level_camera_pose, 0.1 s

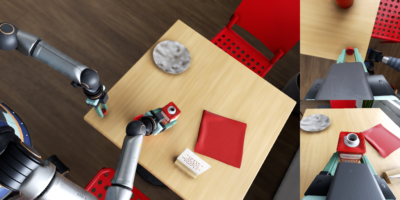R 253 1066 445, 63 58 51, 62 1 -78, 56. L -5 1120 471, 23 97 -9, -35 -1 -94, 26. Camera 1145, 15 89 43, 99 -17 0
R563766361563558551562501422056 L499780368523597491465499406026

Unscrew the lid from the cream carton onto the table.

R563770361563558551562501422050 L499783368524597491464500407000
